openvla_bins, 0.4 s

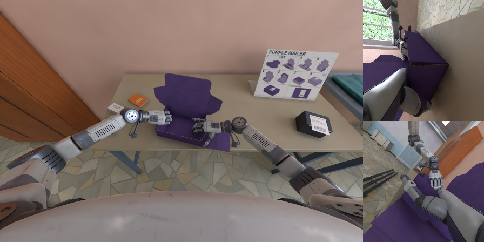R 104 79 713, -49 42 76, -86 -36 -36, 8, tips 108 60 59, 20 81 125, 0 84 127, -13 77 121, -38 129 77. L -106 -11 740, 20 -10 97, -96 -20 18, 34, tips 15 -23 124, 21 -74 125, 4 -71 125, -12 -71 121, -28 -73 109. Base. Head 0 54. Camera 1402, 0 -59 -81

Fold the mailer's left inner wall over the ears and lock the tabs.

128 128 128 128 128 128 0 128 128 128 128 130 128 130 131 128 128 128 128 126 126 131 128 128 126 105 119 134 82 128 128 128 129 130 128 129 128 129 128 128 128 128 128 128 128 128 128 128 128
